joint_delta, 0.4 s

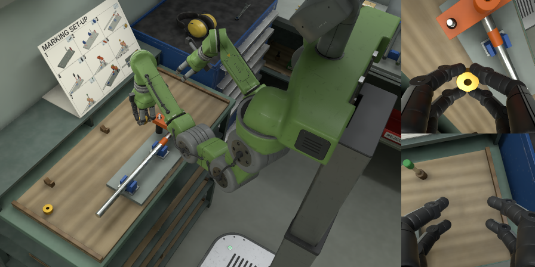R joints 10 -17 54 87 142 115 -129, 552 -283 181, 48 -8 -87, -17 -99 0, 52, tips 19 -34 146, 18 35 147, -18 34 146, -18 -34 146. L joints -22 18 41 56 115 153 105, 553 9 164, 0 0 -100, -85 53 0, 5, tips 19 9 145, 18 -12 146, -18 -10 145, -18 8 146. Torso joints 811. Base. Camera -74 878 1315, 28 -60 -75, -86 -51 10

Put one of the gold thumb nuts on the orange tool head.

R500500497500502496502500t500500500i500500500m500500500r500500500 L422578380540503500968495t499491495i501516493m500513494r501487495 T502 B500500500
